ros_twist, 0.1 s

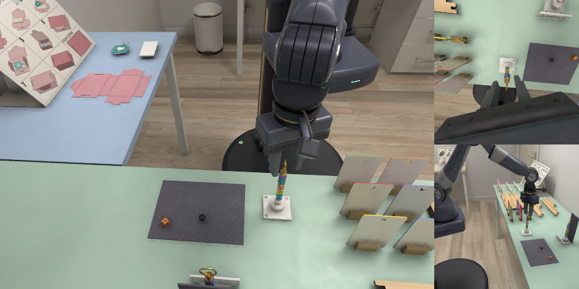R 504 -253 150, 0 1 -100, 12 -99 -1, 34. Camera 819 -419 566, -69 9 -72, 18 98 -4

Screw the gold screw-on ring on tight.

twist: {linear: {x: -0.004, y: -0.007, z: 0.002}, angular: {x: -0.01, y: -0.04, z: 2.10}}
gripper: {position: 0.034}
